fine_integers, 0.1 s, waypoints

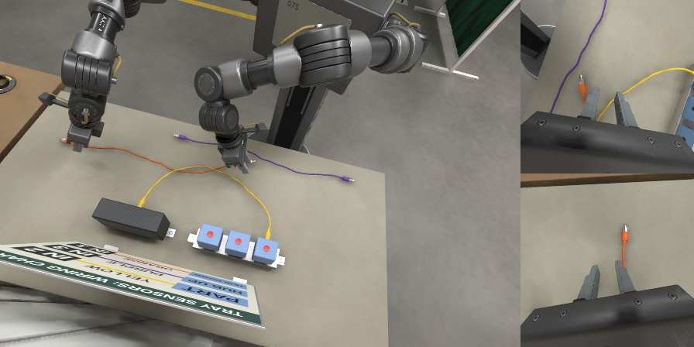R 708 -410 75, 29 -39 -87, -83 -56 -3, 28. L 497 31 75, -13 37 -92, 90 43 5, 28. Base. Camera 854 190 759, -46 -14 -88, -50 86 13
70815,-40998,7548,25158,-13403,6740,2846,49686,3115,7548,-14912,-23795,-3570,2810,0,0,0

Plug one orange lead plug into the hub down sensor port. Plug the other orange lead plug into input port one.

70491,-42707,7106,24327,-14218,6631,2846,48767,1816,7199,-13598,-24457,-2998,2810,5,-1,-1
